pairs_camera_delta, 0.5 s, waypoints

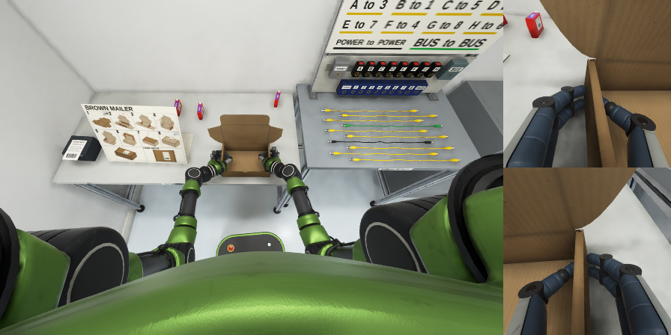R 93 -74 989, -1 -47 88, 100 -1 1, 10, tips 0 -19 144, 12 8 146, -12 8 148. L -150 -70 988, 12 -56 82, 99 11 -7, 9, tips 0 17 142, 12 -9 147, -12 -9 149. Base. Camera 1678, 0 -42 -91

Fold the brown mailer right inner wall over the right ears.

R: position x=+0 y=+0 z=+1 rotation rx=+0.8 ry=+0.1 rz=+0.0 grip=+34 thumb thumb_x=+0 thumb_y=-13 thumb_z=+2 index index_x=+0 index_y=+20 index_z=+0 middle middle_x=+0 middle_y=+22 middle_z=-2 | L: position x=+2 y=+1 z=+1 rotation rx=+1.3 ry=-0.1 rz=-0.1 grip=+37 thumb thumb_x=+0 thumb_y=+16 thumb_z=+3 index index_x=+0 index_y=-20 index_z=-1 middle middle_x=+0 middle_y=-22 middle_z=-3 | base forward=+0 left=+0 turn_left=+0.0
